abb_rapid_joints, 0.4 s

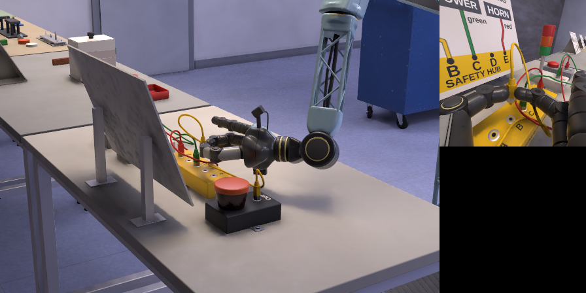R joints -38 89 9 69 63 -85 66, 832 381 104, 90 -42 -5, -42 -91 0, 6, tips 0 -18 158, 30 108 170, 0 12 161, -30 107 171. Torso joints 714. Camera 1031 1958 647, -14 -94 -33, -99 15 0
MoveAbsJ [-37.9,88.8,9.2,68.7,63.0,-85.0,65.9], vmax, fine, tool0;
g_MoveTo 6.4;
Set_thumb [0.0,-17.6,158.4];
Set_index [30.3,108.5,170.0];
Set_middle [0.0,12.1,160.8];
Set_ring [-30.3,106.6,170.6];
Set_torso [714.2];

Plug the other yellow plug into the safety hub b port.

MoveAbsJ [-37.8,90.0,8.7,67.7,62.2,-84.5,66.0], vmax, fine, tool0;
g_MoveTo 0.0;
Set_thumb [0.0,1.0,146.7];
Set_index [30.3,108.9,168.7];
Set_middle [0.0,-16.5,140.7];
Set_ring [-30.3,99.6,174.6];
